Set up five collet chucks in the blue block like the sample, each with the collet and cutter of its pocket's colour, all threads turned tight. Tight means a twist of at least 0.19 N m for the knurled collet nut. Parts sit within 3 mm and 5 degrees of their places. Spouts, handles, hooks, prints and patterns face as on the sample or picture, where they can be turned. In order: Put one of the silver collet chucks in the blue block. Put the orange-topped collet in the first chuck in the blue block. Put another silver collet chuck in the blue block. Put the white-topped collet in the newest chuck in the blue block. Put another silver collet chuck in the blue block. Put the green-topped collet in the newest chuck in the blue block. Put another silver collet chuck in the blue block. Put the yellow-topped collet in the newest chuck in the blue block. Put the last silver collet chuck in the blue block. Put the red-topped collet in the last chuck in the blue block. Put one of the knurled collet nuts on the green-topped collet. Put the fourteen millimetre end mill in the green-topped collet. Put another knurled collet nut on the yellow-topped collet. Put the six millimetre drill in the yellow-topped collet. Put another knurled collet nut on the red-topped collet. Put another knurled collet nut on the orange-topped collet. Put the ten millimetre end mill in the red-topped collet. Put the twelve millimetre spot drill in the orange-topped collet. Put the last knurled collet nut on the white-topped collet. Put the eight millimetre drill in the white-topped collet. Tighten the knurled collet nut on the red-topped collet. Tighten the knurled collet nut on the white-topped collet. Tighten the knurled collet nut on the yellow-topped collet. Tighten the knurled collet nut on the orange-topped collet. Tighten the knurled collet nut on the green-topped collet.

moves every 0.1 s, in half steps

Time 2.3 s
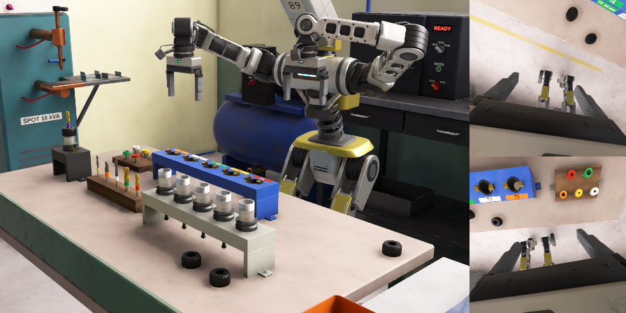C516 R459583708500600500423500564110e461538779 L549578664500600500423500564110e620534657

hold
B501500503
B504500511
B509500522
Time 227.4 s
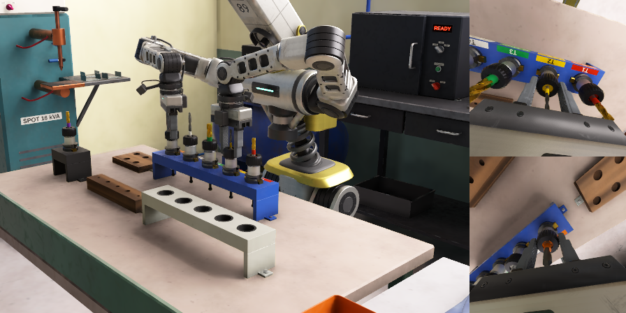C516 R452605671500600500480500598041e428549739 L497605623500600500561500421041e550531577

R500500500500602500500 L500500500500604498500
R500500500500602500500e504486501 L500500500500604500500
R500500500500604500500 L500500500500604500500
R500500500500604500500 L500500500500604500500e496518493
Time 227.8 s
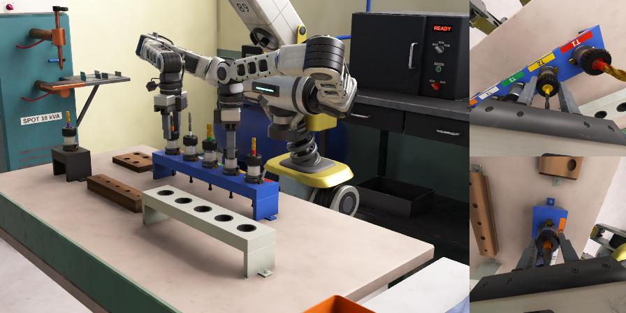C516 R452605671500600500553500585041e428546739 L497605623500600500489500401041e549537574

R500500500500604500500 L498500500500604500500
R500500500500604500500e506486499 L500500500500604500500
R500500500500604500500 L500500500500604500500
R500500500500600500500 L500500500500600500500
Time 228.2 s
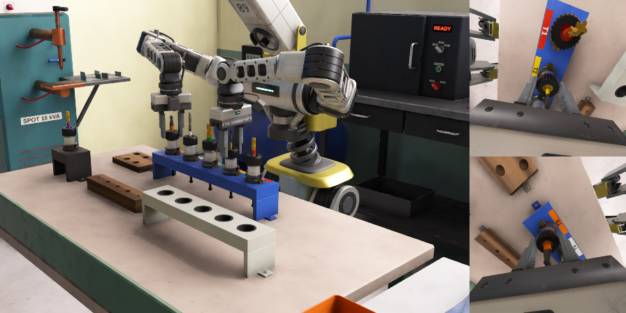C516 R452605671500600500597500525041e429544739 L497605623500600500424500436041e548541572

R500500500500584500500e504488501 L498500500500584500500e495512497
R500500500500566500500 L498500500500566500500
R500500500500546500500 L500500500500548500500
R500500500500534500500 L500500500500534500500
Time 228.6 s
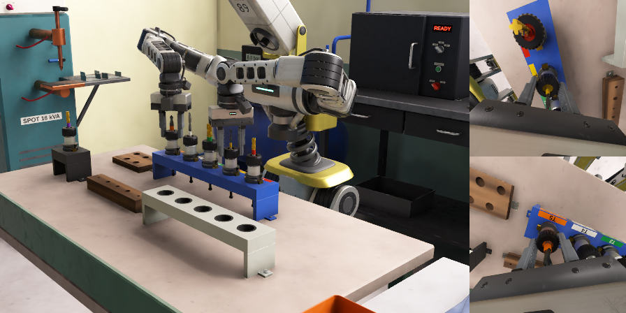C516 R452605671500600500597500475041e430542739 L497605623500600500402500481041e548544572

R500500500500530500500 L500500502500530500500
R500500500500528500500 L500500502500528500500
R500500500500528500500 L500500500500528500500
R500500500500528500500 L500500500500528500500
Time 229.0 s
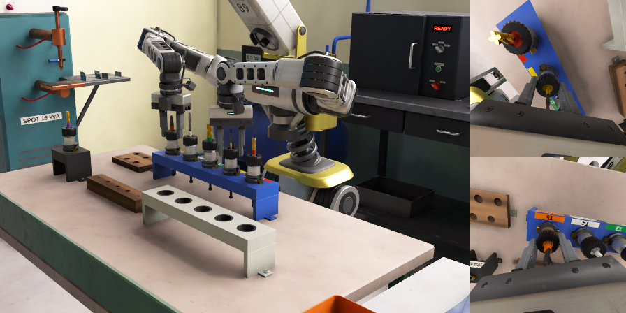C516 R452605671500600500589500455041e430541739 L497605623500600500400500502041e547545571

R500500500500530500500e504490499 L500500500500528500500
R500500500500528500500 L500500502500528500500
R500500500500522500500 L500500502500522500500
R500500500500514500500 L500500502500514500500
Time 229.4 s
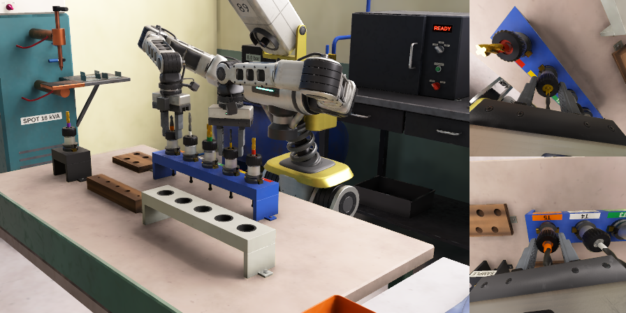C516 R452605671500600500580500439041e431540739 L497605623500600500402500520041e547546571

R500500500500512500500 L500500502500512500500
R500500500500512500500 L500500502500510500500
R500500500500512500500 L500500500500510500500
R500500500500512500500 L500500500500508500500
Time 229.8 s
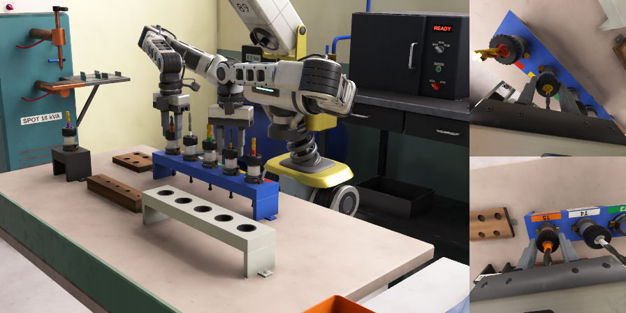C516 R452605671500600500575500434041e431540739 L497605623500600500404500528041e547547571

R500500500500512500500 L500500500500508500500
R500500500500510500500 L500500502500510500500
R500500500500510500500 L500500502500510500500
R500500500500512500500 L500500502500510500500
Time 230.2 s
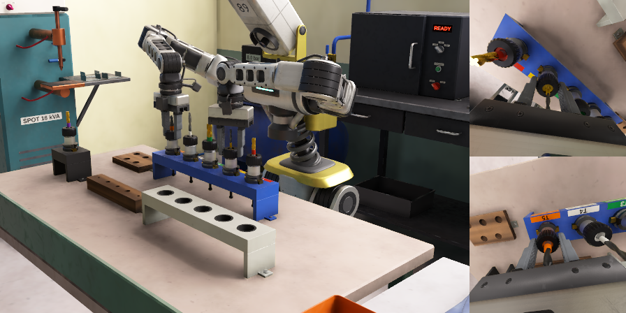C516 R452605671500600500571500430041e431540739 L497605623500600500406500534041e547547571

R500500500500512500500 L500500502500510500500
R500500500500512500500 L500500500500510500500
R500500500500512500500 L500500500500510500500
R500500500500512500500 L500500500500510500500e500494502
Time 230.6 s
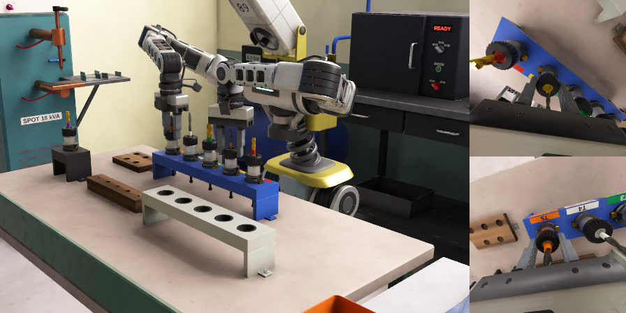C516 R452605671500600500565500424042e431539739 L497605623500600500408500540042e547548570

R500500500500512500500 L500500500500512500500
R500500500500512500500 L500500500500512500500
R500500500500510500500 L500500500500512500500
R500500500500510500500 L500500500500512500500
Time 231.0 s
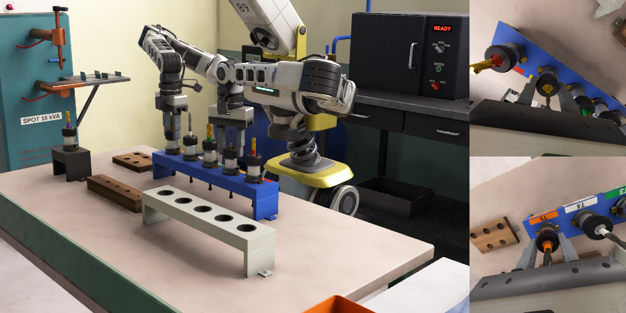C516 R452605671500600500560500420042e431539739 L497605623500600500412500547042e547547571

R500500500500512500500 L500500500500510500500
R500500500500512500500 L500500500500510500500
R500500500500510500500 L500500500500510500500
R500500500500510500500 L500500500500512500500
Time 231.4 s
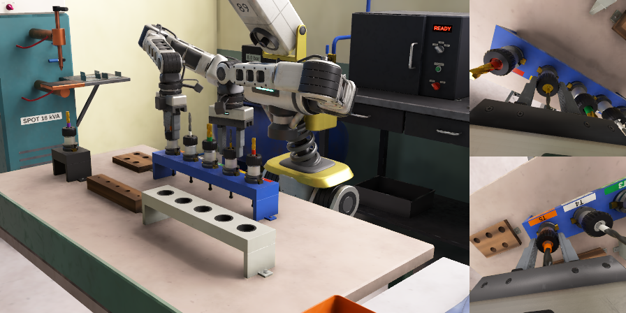C516 R452605671500600500553500415041e431539739 L497605623500600500415500553041e547548570

R500500500500510500500 L500500500500512500500
R500500500500510500500 L500500500500512500500
R500500500500518500500 L500500500500516500500
R500500500500524500500e506490499 L500500500500524500500
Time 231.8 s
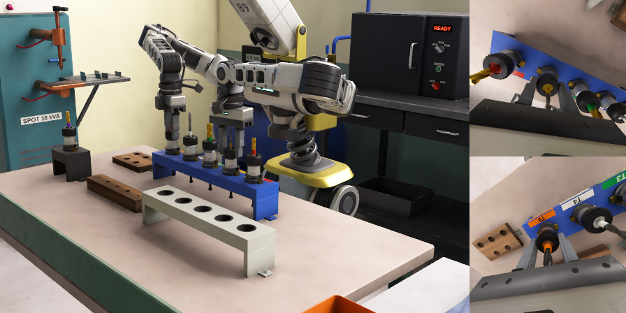C516 R452605671500600500546500411041e431539739 L497605623500600500421500561041e547548570

R500500500500530500500 L500500500500528500500
R500500500500498500500 L500500500500498500500
hold
hold
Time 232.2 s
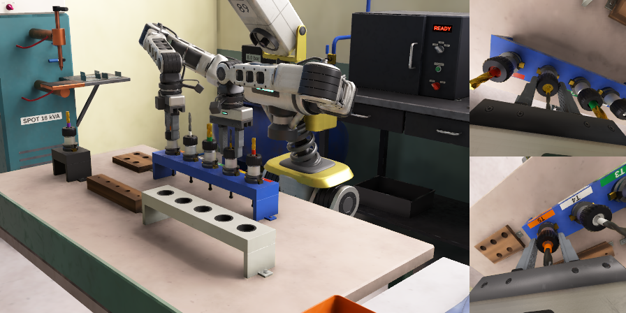C516 R452606671500600500543500410041e432538739 L497605623500600500423500564040e546549570

hold
hold
L500500500500510500500
L500500500500522500500
L500500500500528500500
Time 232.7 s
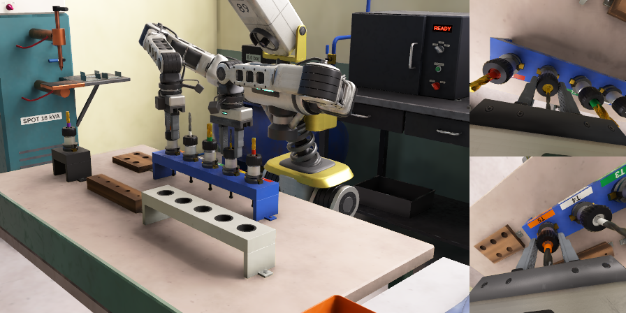C516 R452606671500600500543500410041e432538739 L497605623500600500427500568040e546549570

L500500500500528500500
L500500500500532500500
L500500500500532500500
L500500500500488500500
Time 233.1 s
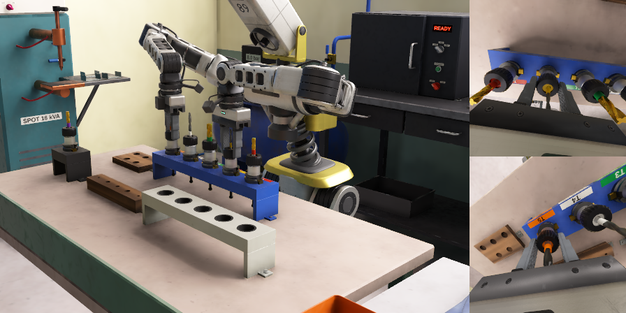C516 R452606671500600500543500410041e432538739 L497605623500600500443500582042e546551570

hold
hold
hold
hold
R500498500500500500517 L500498500500498500517
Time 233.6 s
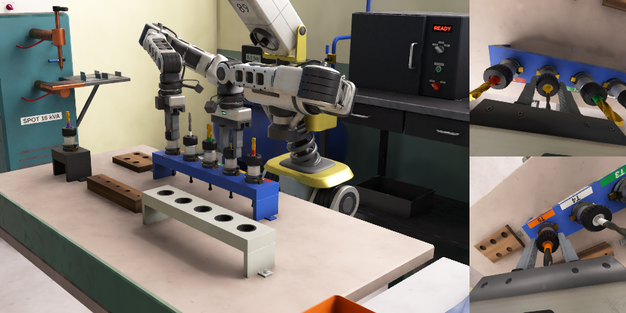C516 R452606671500600500543500410041e432538739 L497605623500600500435500576041e546550570

hold
hold
R500496500 L500496500
R500482500 L500484500
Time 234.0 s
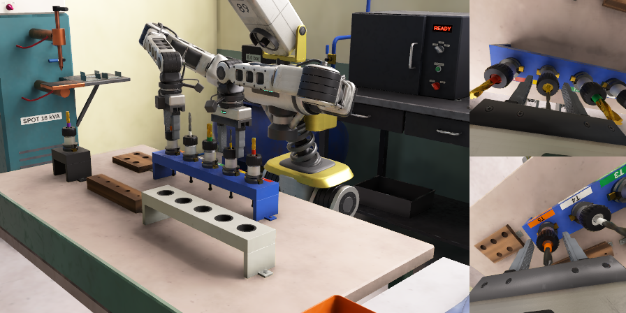C516 R452605671500600500543500410058e432538739 L497605623500600500435500576058e546550570

R500466500 L500468500
R500442500 L500446500
R500422500 L500428500e507464511
R505416497500494500500 L501424498e509460512
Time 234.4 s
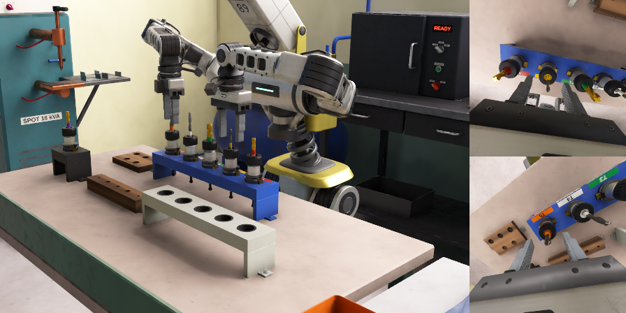C516 R452591671500600500543500410058e434535741 L497592623499600500435500576058e547545571

R512424489500486500500 L503432493500498500500
R523442474500478500500 L508446472500494500500
R536460461502472500500 L515458447500492500500
R548476448502468500500e512466438 L523470423500488500500
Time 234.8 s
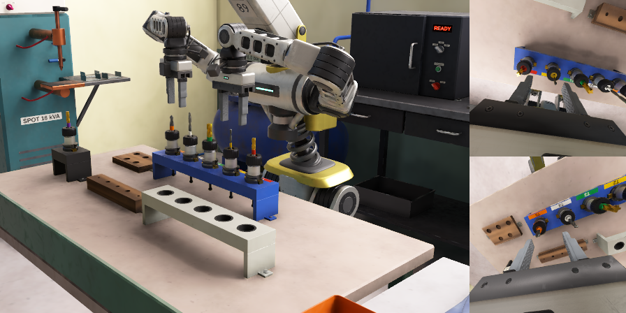C516 R458580665500600500558500419058e436528735 L499581615499600500431500573058e553541571

R556488440500464500500 L528478409500484500500
R557498438500462500500 L529486411500484498500
R557506438500462500500 L525490420500488498500
R557510438500462498500 L520492434500490500500e542508496
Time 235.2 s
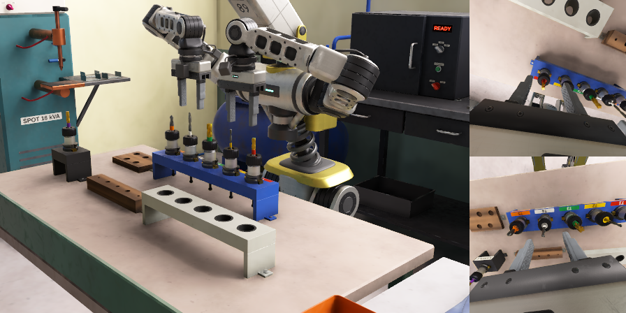C516 R470579652500600501579501438058e439523719 L505578597500600500424500565058e565545568

R558514439498462499500 L515494449500492500500e537500500
R554522442498466500500 L511494467e523492503
R546530450500472500500 L506496480e515492503
R530546469500480500500 L502498489e507494503
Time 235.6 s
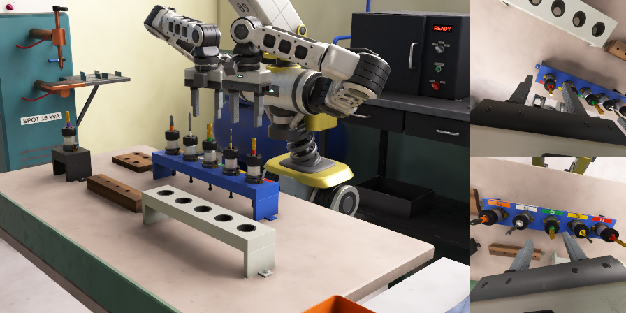C516 R481585640500600501591501458058e443524702 L507577590500600501422500563058e571545568

R513558485498488500500
R503560495
R502554500
R500540500500500498500
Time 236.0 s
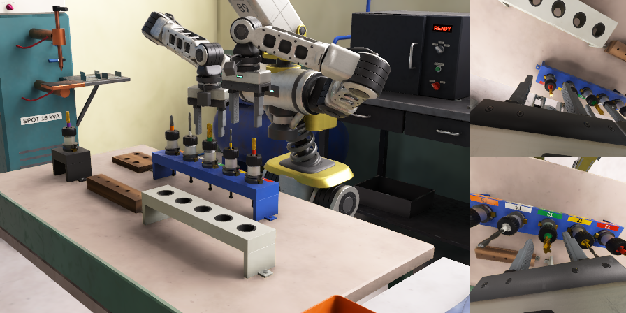C516 R482597639500600500592500462058e442528697 L507577590500600500422500563058e572544568

R498526500500496498500
R498512500500478500500
R500506500500454500500 L500500502500498500500
R500504500500428500500e491516496
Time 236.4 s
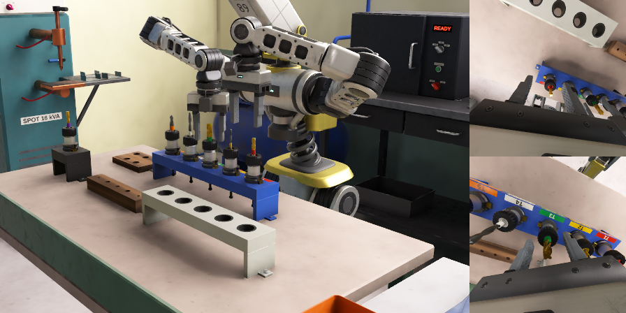C516 R482600639500600500599500484058e440531696 L507577590500600500422500562058e572544568

R500504500500408500500 L500500500
R500504500500400500500
R500504500500398500500
R500504500500398500500
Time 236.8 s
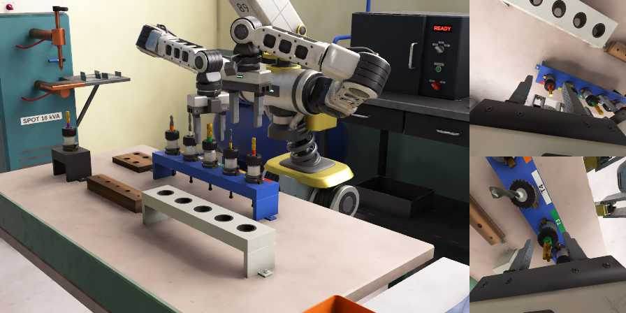C516 R482600639500600500584500555058e437537695 L507577590500600500422500562058e572544568

R500504500500400500500e490524494
R500504500500400500500
R500504500500398500500
R500506500500398500500
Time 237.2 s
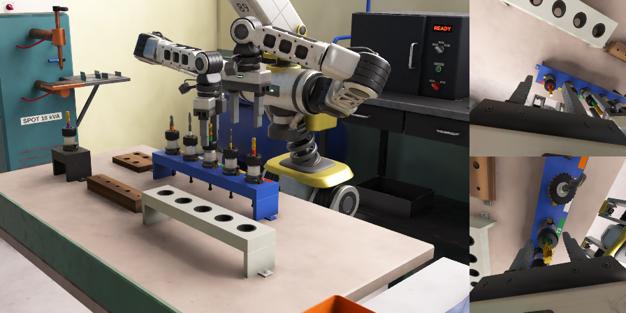C516 R482601639500600500525500597058e435542693 L507577590500600500422500562058e572544568

R500504500500398500500
R500504500500398500500e495518497
R500504500500398500500
R500504500500398500500 L500500500
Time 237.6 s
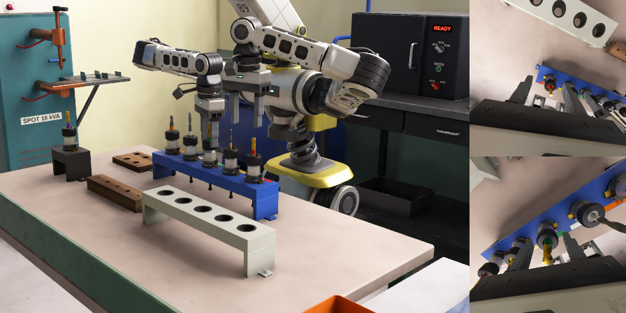C516 R482602639500600500452500588058e434547692 L507577590500600500422500562058e572544568

R500504500500398500500
R500504500500398500500
R500504500500398500500e497516497
R500506500500398500500
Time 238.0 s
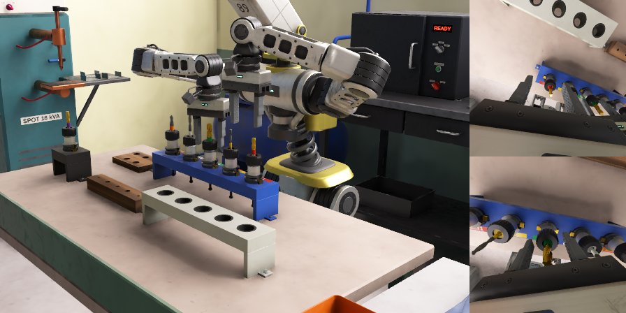C516 R482603639500600500405500531058e433552691 L507577590500600500422500562058e572544568

R500504500500402500500
R500504500500420500500
R500504500500442500500
R502502500500466500500
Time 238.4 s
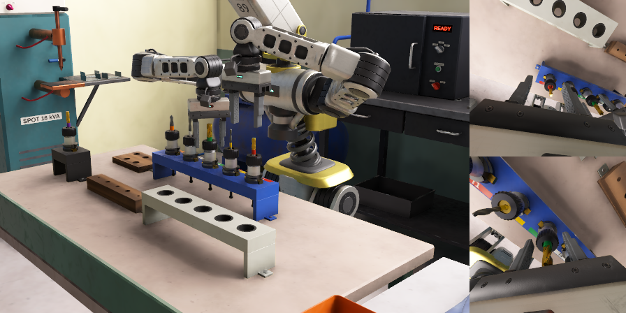C516 R482604639500600500402500482058e432556691 L507577590500600500422500562058e572544568

R500502500500486502500
R500500500500496502500
hold
hold
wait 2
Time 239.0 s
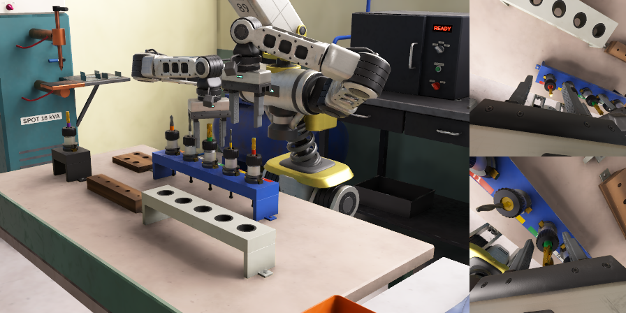C516 R482604639500600500403500475058e432556690 L507577590500600500422500562058e572544568

R500500500500500500460
R500500500500500500460
R500500500500500500460
hold
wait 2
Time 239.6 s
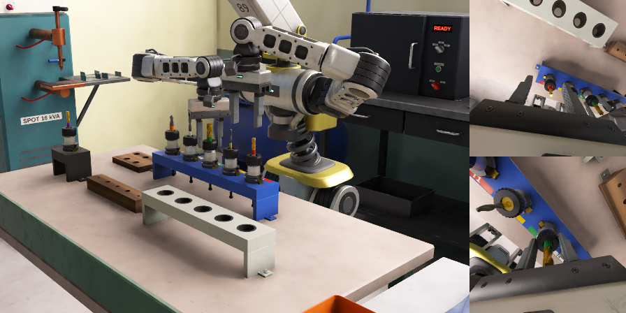C516 R482604639500600500403500475041e432556690 L507577590500600500422500562058e572544568

R500502500500514498500
R500502500500536498500
R500502500500564500500
R500504500500590500500e501480506
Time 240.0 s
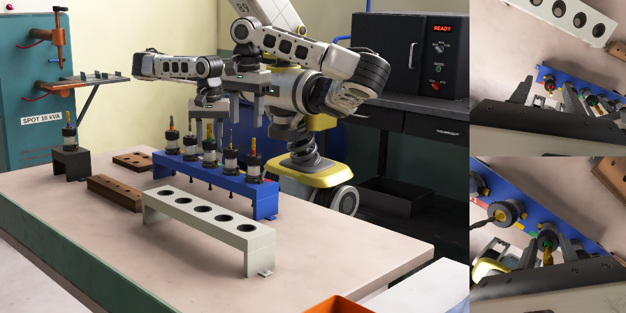C516 R482604639500600500400500509041e432555691 L507577590500600500422500562058e572544568

R500504500500604500500
R500504500500608500500
R500504500500610500500
R500504500500610500500
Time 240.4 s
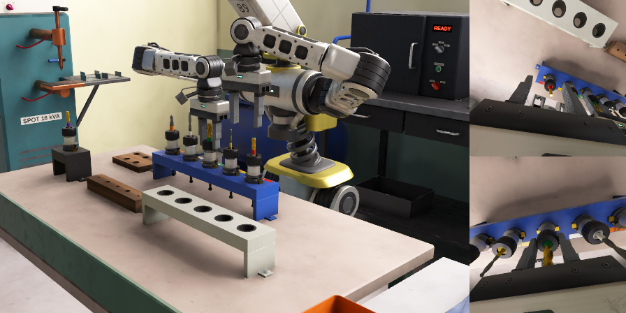C516 R482604639500600500437500578041e433551691 L507577590500600500422500562058e572544568

R500504500500610500500e502478508
R500504500500610500500
R500504500500610500500
R500504500500610500500
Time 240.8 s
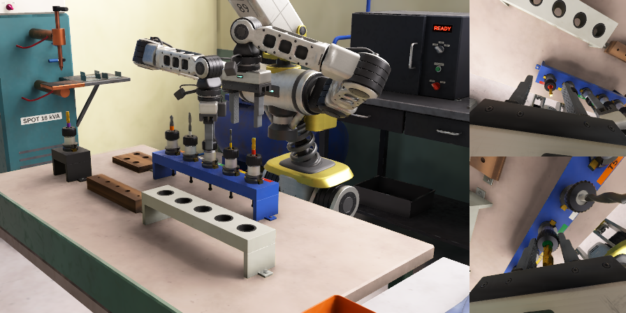C516 R482604639500600500512500599041e434546692 L507577590500600500422500562058e572544568

R500504502500610500500
R500504502500610500500e508472506
R500504502500610500500
R500504502500610500500
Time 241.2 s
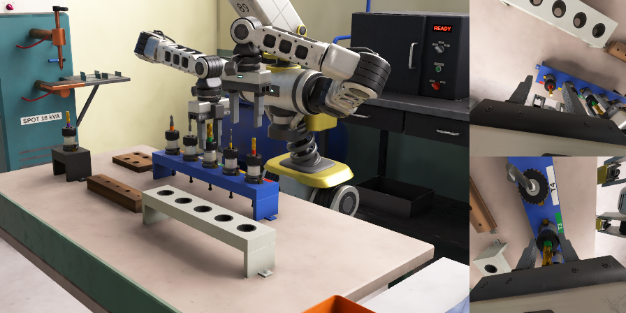C516 R482604639500600500580500560041e435541693 L507577590500600500422500562058e572544568

R500504502500608500500
R500504502500608500500
R500504502500610500500e515468505
R500504502500610500500
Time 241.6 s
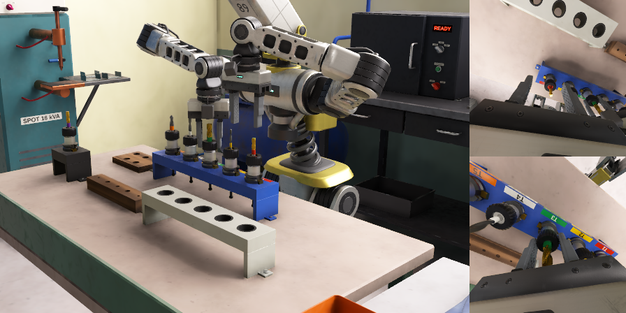C516 R482604639500600500599500483041e438536694 L507577590500600500422500562058e572544568

R500504502500610500500
R500504502502610500500
R500504502502608500500
R500504502500608500500e525464502
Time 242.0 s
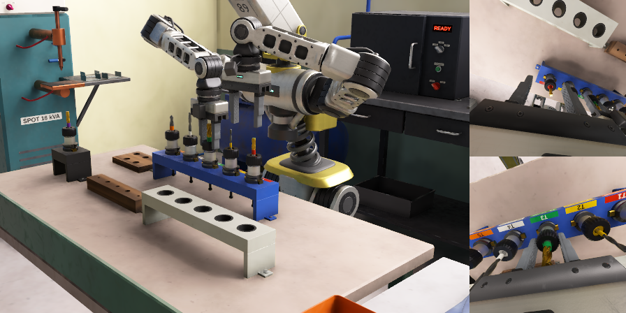C516 R482604639500600500557500418041e441530695 L507577590500600500422500562058e572544568

R500504502500610500500
R500504502500610500500
R500504502500598500500
R500504502500580500500
